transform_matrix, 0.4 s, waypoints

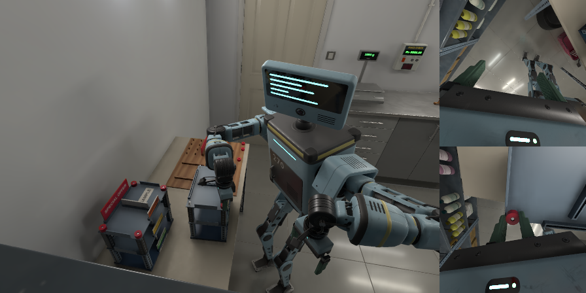R 436 59 260, 0 0 -100, -15 -99 0, 26. L 286 392 318, 0 0 -100, 0 -100 0, 110. Base. Camera 694 672 1032, -30 -76 -58, -93 37 0
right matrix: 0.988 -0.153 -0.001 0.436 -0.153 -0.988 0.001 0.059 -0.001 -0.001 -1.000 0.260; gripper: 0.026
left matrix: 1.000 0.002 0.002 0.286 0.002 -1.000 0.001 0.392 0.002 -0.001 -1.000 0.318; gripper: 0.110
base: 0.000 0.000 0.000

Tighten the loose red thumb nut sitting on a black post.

right matrix: 0.965 -0.261 0.000 0.436 -0.261 -0.965 0.001 0.059 0.000 -0.001 -1.000 0.258; gripper: 0.000
left matrix: 1.000 0.002 0.001 0.286 0.002 -1.000 0.001 0.392 0.001 -0.001 -1.000 0.317
